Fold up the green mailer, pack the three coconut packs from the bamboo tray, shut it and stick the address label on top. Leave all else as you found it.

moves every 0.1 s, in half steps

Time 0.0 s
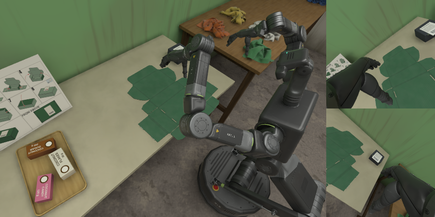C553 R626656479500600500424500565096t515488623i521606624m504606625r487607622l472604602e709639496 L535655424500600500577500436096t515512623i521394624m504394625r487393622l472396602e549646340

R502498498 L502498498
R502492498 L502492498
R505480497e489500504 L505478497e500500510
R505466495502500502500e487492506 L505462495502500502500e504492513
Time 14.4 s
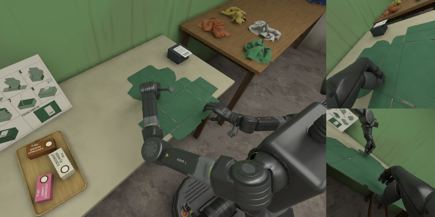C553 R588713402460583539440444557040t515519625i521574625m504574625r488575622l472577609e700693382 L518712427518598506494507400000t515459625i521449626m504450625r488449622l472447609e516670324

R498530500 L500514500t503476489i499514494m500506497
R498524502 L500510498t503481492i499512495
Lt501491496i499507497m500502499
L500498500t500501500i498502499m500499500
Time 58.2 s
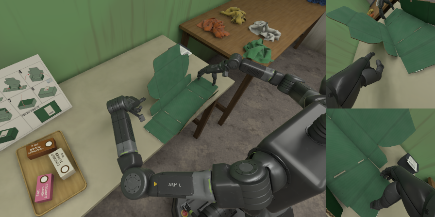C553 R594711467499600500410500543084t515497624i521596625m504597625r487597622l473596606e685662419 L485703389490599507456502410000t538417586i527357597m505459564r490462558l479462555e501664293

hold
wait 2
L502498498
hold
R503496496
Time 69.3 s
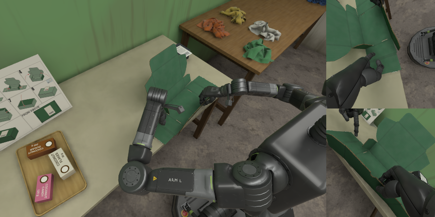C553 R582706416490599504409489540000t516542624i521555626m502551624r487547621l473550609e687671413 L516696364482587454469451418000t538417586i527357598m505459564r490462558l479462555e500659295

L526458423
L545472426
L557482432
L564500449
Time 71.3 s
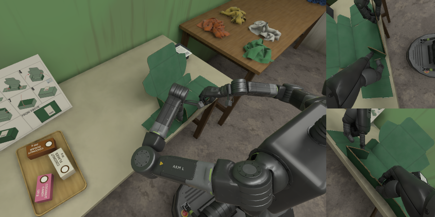C553 R582707416490599505409489540000t517542624i521555626m502550624r488546621l473550609e687671413 L540703377483587453469450419000t538417586i525351590m505459564r490462558l479462555e508666311

L523502511i506497494
Li508496493
hold
Li503498497
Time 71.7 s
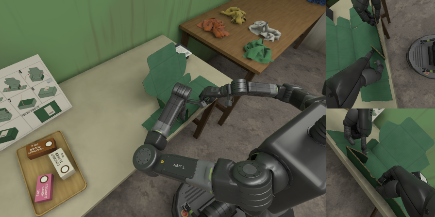C553 R582707416490599505409489540000t517542624i521555626m502550624r488546621l473550609e687671413 L541703378483587453470450419000t538417586i532348585m505459564r490462558l479462555e509667314

Li497502504
L498500500i492507511
L476502486i489511515
L446504468i491512514
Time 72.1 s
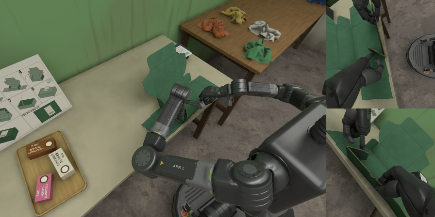C553 R582707416490599505409489540000t517542624i521555626m502550624r488546621l473550609e687671413 L538704376483587454469450419000t538417586i522357598m505459564r490462558l479462555e508666312

L435504446502498498500i496510510e465486424
L442502431509496495500i504501501
L451498422517496494500i506495495
L456498417524494491500i505494494
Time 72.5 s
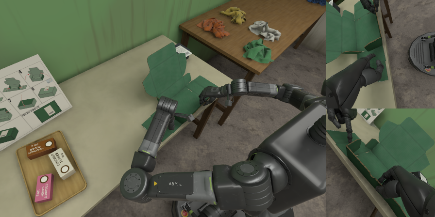C553 R582707416490599505409489540000t517542624i521555626m502550624r488546621l473550609e687671413 L526704361486591462470459414000t538417586i525359600m505459564r490462558l479462555e501663291

L462502415528490490500i503496496
L466510414528488490500
L472520415529488492500
L476530418531486493500i500499499
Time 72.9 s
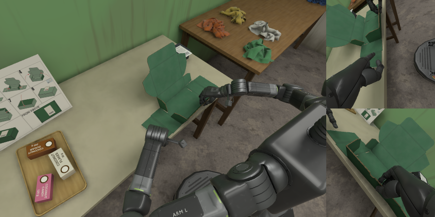C553 R582707416490599505409489540000t517542624i521555626m502550624r488546621l473550609e687671413 L520707343495598482476481405000t538417586i527356597m505459564r490462558l479462555e501651257

L480538418531484493500i500499498
Rr501499499 L482540420531484493500
L486528445523488493500i500498498
L493510481i500497496
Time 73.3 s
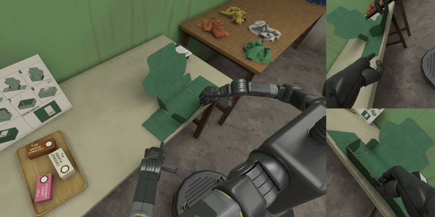C553 R582707416490599505409489540000t517542624i521555626m502550624r488546620l473550609e687671413 L517714329501600500485501401000t538417586i527356596m505459564r490462558l479462555e505625241

Rr500497499 L498502500504500499500i500498497
Li500501501
R502524498 Li500502502
hold
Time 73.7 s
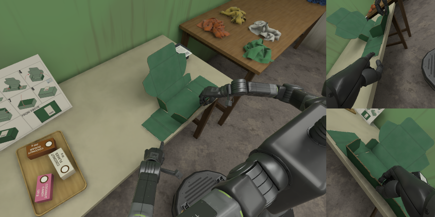C553 R582707416490599505409489540000t517542624i521555626m502550624r488546621l473550609e687671413 L517714329501600502485502401000t538417586i527356597m505459564r490462558l479462555e505624241

R500510500495500493500r501499500
R495490503490500488500
R491474509486500484500 L493510509
R486462512485500482500 L486526514504502501500
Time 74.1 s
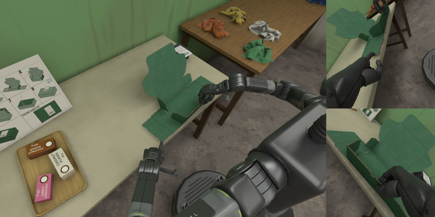C553 R581703417498600498409499541000t517542624i521556626m502550624r488546621l473550609e683669415 L516716330501600502484502401000t538417586i527357597m505459564r490462558l479462555e505625241

R486460512485498482500r500497498 L481536517508504499500
R486462512485498482500 L479538519509506497500
R491474509488500486500 L486528514506504499500
R497488504
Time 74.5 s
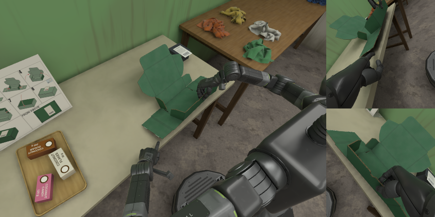C553 R578697419510599488409514540000t517542624i521556626m502550624r488546621l473550609e673664420 L512723334502600507481508402000t538417586i527357597m505459564r490462558l479462555e504634242

L502500500
R504498501
hold
hold
hold
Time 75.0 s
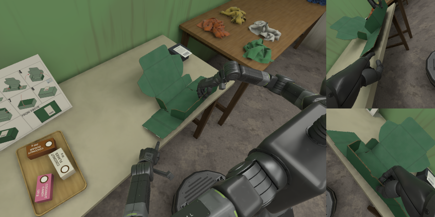C553 R579697419510599488409514540000t517542624i521556626m502550624r487546621l473550609e673664420 L513723334502600507481508402000t538417586i527357597m505459564r490462558l479462555e504634242

L504498499
hold
hold
hold
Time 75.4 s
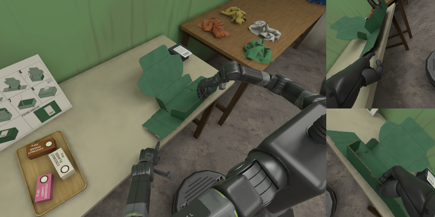C553 R579697419509599488409514540000t517542624i521556626m502550624r487546621l473550609e673664420 L513723334502600507482508402000t538417586i527357597m505459564r490462558l479462555e504634242

L508500526
R502502500 L515500547500502500500
R506510499503500505500 L517500549
R511520496509500509500 L512498538
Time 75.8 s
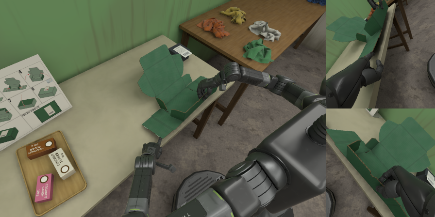C553 R579698419507599490409511540000t517542624i521556626m502550624r487546621l473550609e674665419 L515723342502600507481508402000t538417586i527357597m505459564r490462558l479462555e504642245

R516534488515500518500 L509498522
R519544483521500523500
R518546485517500519500 Li500499499
R512536490510498512500 L504498503
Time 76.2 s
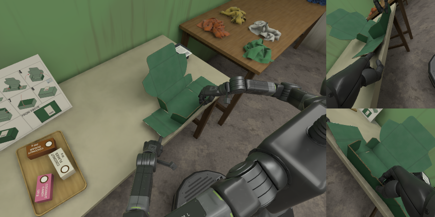C553 R582706416493600503409492540000t517542624i521556626m502550624r488546621l473550609e684670414 L516723344502600507481508402000t538417586i526357597m505459564r490462558l479462555e504645246

R507522495 L510500514504500499500i501498499
R507522497500500500500 L517502525508500499500
R507520497 L520502529510500498500
L522502532512500498500i501497496
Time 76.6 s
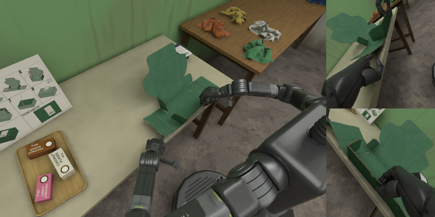C553 R583706415490599505409489540000t517542624i521556626m502550624r488545620l473550609e687671413 L520723348504599514481514403000t538417586i527357597m505459564r490462558l479462555e504649248

R504520499 L529502539510500500500i501495494
L536500546509502497500i501495493
L527494549509510497500i500496493e498530528
L513490546510516498500
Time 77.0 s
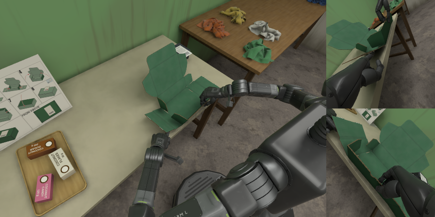C553 R583706415490599505409489540000t517542624i521556626m502550624r488545620l473550609e688671413 L526723357506598520477521405000t538417586i527353593m505459564r490462558l479462555e505657252

L497484544512524498500i501496493e491510531
R502518500 L486482542511532496500e495520532
L481482548511534496500
L482482552511536496500
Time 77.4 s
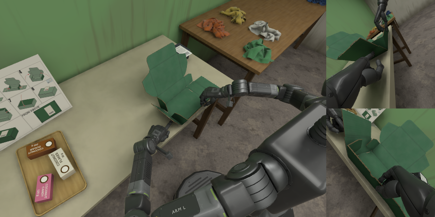C553 R583707415490599505409489540000t517542624i521556626m502550624r488545620l473550609e688671413 L523720367514596526457529415000t538417586i528353593m505459564r490462558l479462555e504661259

L484484554509534495500i499495493
L487486557507534493500i498495493
L497490560509530493500i497496493
L505494559509526493500i497498497
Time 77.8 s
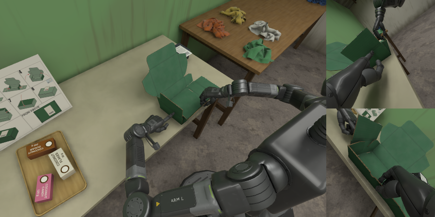C553 R583707415490599505409489540000t517542624i521556626m502550624r488545620l473550609e688671413 L522718379525593528439537430000t538417586i526351589m505459564r490462558l479462555e505670274

L501490545505520497500
L492486523500516500500i500499498
L480474497493508505500i502501501
L470462481488502512500i504504506
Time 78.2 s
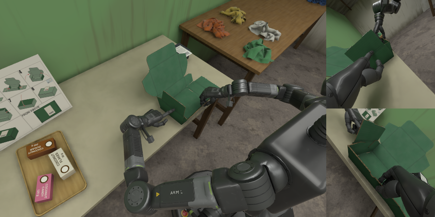C553 R583707415490599505409489540000t517542624i521556626m502550624r488545620l473550609e688671413 L519713382526594524432535436000t538417586i527351590m505459564r490462558l479462555e505671283

L473450480483502518500i504510512
L480446487481502519500i503512514e473450504
L489464494488502512500i500509510
L496486499i497504504
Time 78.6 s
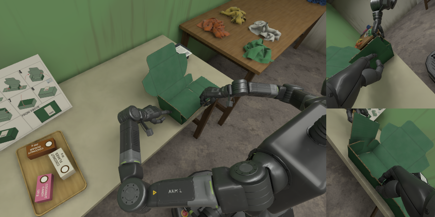C553 R583707415490599505409489540000t517542624i521556626m502550624r488545620l473550609e688671413 L515705379516598514428521434000t538417586i530364605m505459564r490462558l479462555e500662283

Li494495494
Li491495493
Li492493491
Li496490487
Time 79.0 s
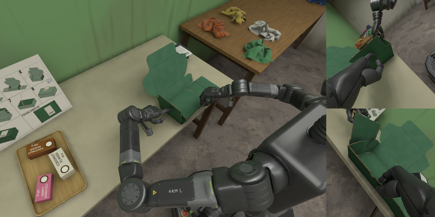C553 R583707415490599505409489540000t517542624i521556626m502550624r488545620l473550609e688671413 L515705379516598514428522434000t538417586i520359598m505459564r490462558l479462555e500662283

L501500504i503490488
Li510494494
Li513501503
Li512507509
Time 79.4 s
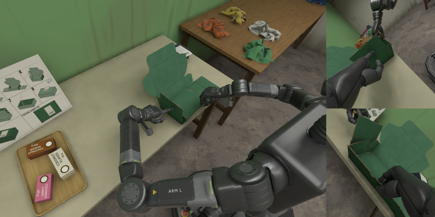C553 R583707415490599505409489540000t517542624i521556626m502550624r488545620l473550609e688671413 L515705379516598514428522434000t538417586i531353592m505459564r490462558l479462555e500663284

Li508512513
Li500510511
Li491503503
Li488495495
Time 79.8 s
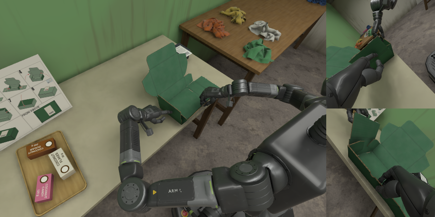C553 R583707415490599505409489540000t517542624i521556626m502550624r488545620l473550609e688671413 L515705379516598514428522434000t538417586i530363604m505459564r490462558l479462555e500663284

Li488494493
Li488492490
Li491491488
Li499491487
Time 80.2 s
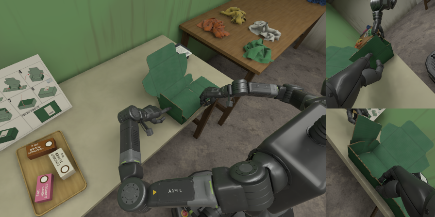C553 R583707415490599505409489540000t517542624i521556626m502550624r488545620l473550609e688671413 L515705379516598514428522434000t538417586i517353592m505459564r490462558l479462555e500663284

Li510494492
Li513500500
Li512506509
Li512508510
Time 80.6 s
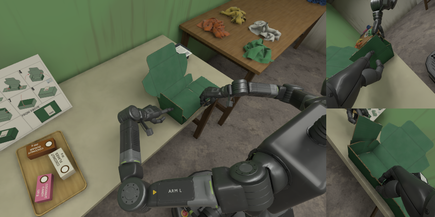C553 R583707415490599505409489540000t517542624i521556626m502550624r488545620l473550609e688671413 L515705379516598514428522434000t538417586i531354593m505459564r490462558l479462555e500663284

Li508508509
Li500510511
Li489507508
Li487502502
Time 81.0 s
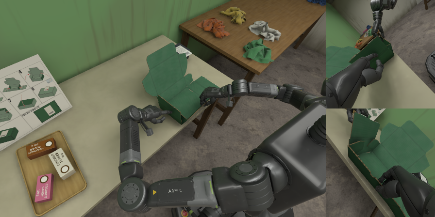C553 R583707415490599505409489540000t517542624i521556626m502550624r488545620l473550609e688671413 L515705379516598514428522434000t538417586i529365606m505459564r490462558l479462555e500663284

Li488494493
Li488492490
L475508488500498500500i492489487
L442522467500496500500i500489485
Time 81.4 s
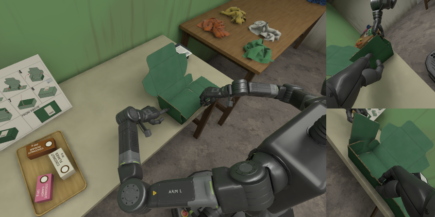C553 R583707415490599505409489540000t517542624i521556626m502550624r488545620l473550609e688671413 L512706377516598514429522433000t538417586i516355594m505459564r490462558l479462555e500663283

L422530454498494500500i512491488
L418532453i514496495
L417528463500494500500i509504507
L419522476500494500500i501507511
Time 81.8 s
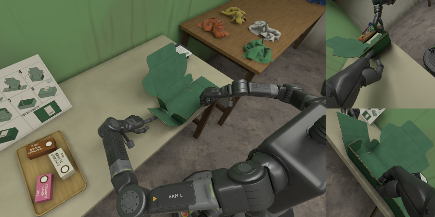C553 R583707415490599505409489540000t517542624i521556626m502550624r488545620l473550609e688671413 L494713368516598515432522430000t538417586i530351590m505459564r490462558l479462555e501663278

L420510506500492502500i497506508
L421494541500490502500i497502503e495490574
L433486567501490504500i498502502e497484589
L454484580503490507500i499501501
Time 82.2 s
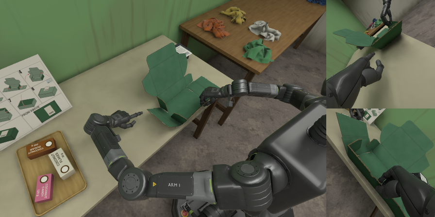C553 R583707415490599505409489540000t517542624i521556626m502550624r488545620l473550609e688671413 L478712377514598517436522426000t538417586i527356597m505459564r490462558l479462555e500661292

L478488590506490511500
L498486597512488514500
L523488592518490515500
L546490582522490515500
